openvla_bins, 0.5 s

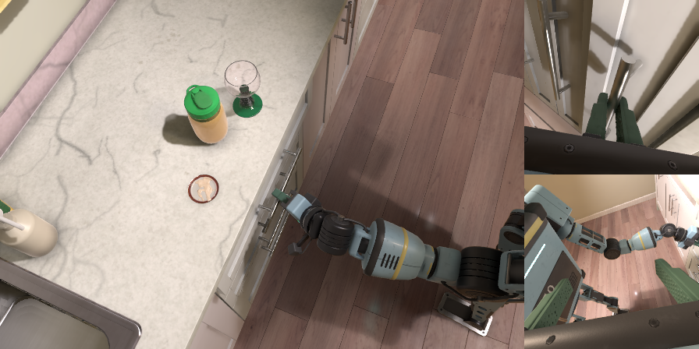R 457 -319 732, -12 99 10, -93 -15 34, 110. L 44 54 1099, -56 -38 74, -52 -53 -67, 12. Camera 1055, -9 -43 -90

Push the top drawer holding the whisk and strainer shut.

128 128 128 128 128 128 255 123 126 130 128 128 128 0
